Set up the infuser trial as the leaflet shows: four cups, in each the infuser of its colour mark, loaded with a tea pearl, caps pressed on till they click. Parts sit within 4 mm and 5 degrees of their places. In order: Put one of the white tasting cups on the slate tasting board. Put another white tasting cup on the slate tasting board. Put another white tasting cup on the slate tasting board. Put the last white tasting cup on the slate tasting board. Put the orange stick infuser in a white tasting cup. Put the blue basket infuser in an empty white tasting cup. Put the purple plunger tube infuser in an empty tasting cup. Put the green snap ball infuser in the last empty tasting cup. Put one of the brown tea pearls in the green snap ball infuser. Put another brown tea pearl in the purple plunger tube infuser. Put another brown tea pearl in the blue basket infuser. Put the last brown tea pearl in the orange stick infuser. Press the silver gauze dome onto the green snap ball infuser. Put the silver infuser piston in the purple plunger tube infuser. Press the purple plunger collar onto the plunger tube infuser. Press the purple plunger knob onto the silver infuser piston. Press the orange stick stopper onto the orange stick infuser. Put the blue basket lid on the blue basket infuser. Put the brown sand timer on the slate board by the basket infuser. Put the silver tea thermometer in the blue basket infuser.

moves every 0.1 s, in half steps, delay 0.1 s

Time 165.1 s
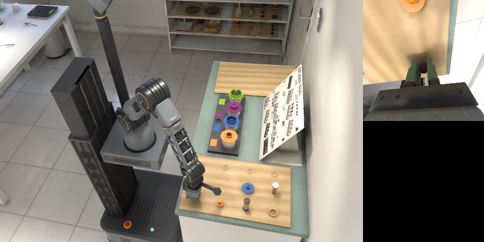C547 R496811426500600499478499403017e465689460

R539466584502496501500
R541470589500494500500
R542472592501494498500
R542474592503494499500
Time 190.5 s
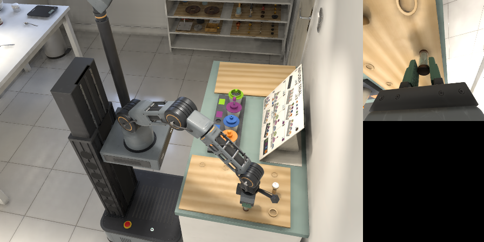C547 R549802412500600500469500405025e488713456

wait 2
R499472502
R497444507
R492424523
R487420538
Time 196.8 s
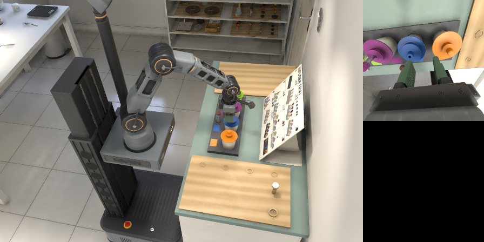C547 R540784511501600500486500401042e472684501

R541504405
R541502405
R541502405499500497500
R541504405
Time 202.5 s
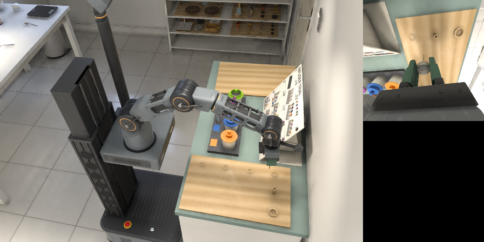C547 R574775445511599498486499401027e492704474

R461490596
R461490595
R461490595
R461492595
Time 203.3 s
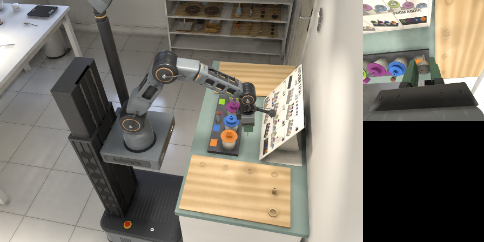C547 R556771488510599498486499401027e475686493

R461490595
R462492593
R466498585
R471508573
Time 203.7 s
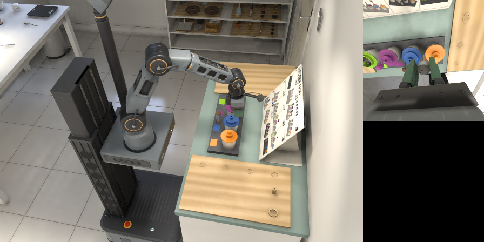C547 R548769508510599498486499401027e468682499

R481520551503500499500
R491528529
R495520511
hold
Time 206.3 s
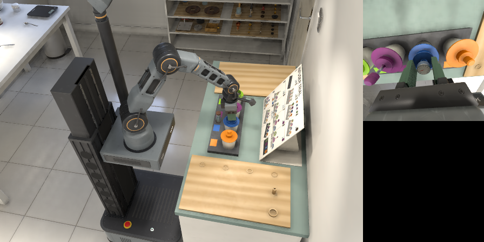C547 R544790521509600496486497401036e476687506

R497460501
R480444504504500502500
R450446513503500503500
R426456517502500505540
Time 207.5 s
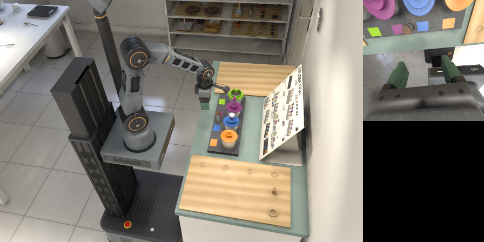C547 R512772528501600500486500401079e447675501

R500500500
hold
hold
hold
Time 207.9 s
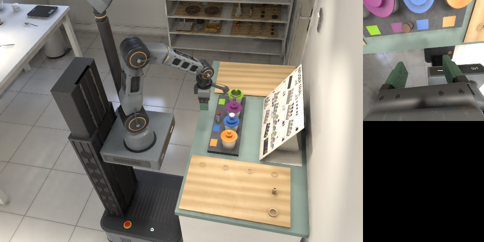C547 R512772529500600500486500401080e447675501

hold
hold
hold
hold
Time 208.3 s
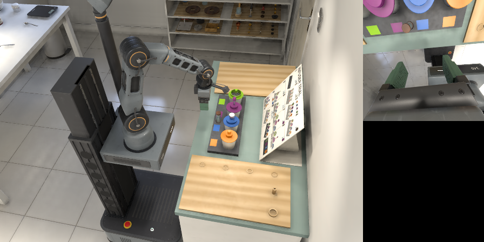C547 R512772529500600500486500401080e447675501

done
